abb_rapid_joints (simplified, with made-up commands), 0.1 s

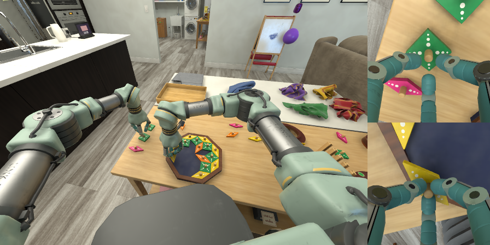R joints 86 19 -96 103 -128 102 36, 457 -37 67, 1 -2 -100, -96 -29 0, 7, tips 0 -12 146, 9 6 147, -11 6 146. L joints 87 12 -100 53 -115 95 -45, 634 109 53, 0 0 -100, 54 -84 0, 20, tips 0 18 146, 16 -9 147, -16 -9 146. Torso joints 262. Base. Head -12 43. Camera 108 -17 583, 71 -15 -68, -21 -98 0
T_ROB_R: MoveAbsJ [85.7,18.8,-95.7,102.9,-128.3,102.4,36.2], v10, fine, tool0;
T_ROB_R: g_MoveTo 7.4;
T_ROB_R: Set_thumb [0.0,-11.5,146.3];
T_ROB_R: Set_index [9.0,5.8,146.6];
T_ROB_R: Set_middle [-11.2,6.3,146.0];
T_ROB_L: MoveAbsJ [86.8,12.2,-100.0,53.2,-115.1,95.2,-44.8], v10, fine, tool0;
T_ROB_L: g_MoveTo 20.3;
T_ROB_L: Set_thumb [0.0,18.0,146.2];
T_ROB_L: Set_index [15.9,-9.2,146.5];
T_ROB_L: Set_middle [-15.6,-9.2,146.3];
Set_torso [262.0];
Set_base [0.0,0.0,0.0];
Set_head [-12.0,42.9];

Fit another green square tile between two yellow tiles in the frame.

T_ROB_R: MoveAbsJ [83.1,18.6,-96.9,102.1,-130.4,100.2,37.0], v150, fine, tool0;
T_ROB_R: g_MoveTo 0.0;
T_ROB_R: Set_thumb [0.0,-6.0,143.4];
T_ROB_R: Set_index [1.2,2.4,142.6];
T_ROB_R: Set_middle [-3.5,2.7,142.0];
T_ROB_L: MoveAbsJ [84.4,11.5,-100.0,51.6,-115.4,93.0,-44.5], v150, fine, tool0;
T_ROB_L: g_MoveTo 11.7;
T_ROB_L: Set_thumb [0.0,14.6,146.2];
T_ROB_L: Set_index [12.4,-7.2,146.5];
T_ROB_L: Set_middle [-12.2,-7.2,146.3];
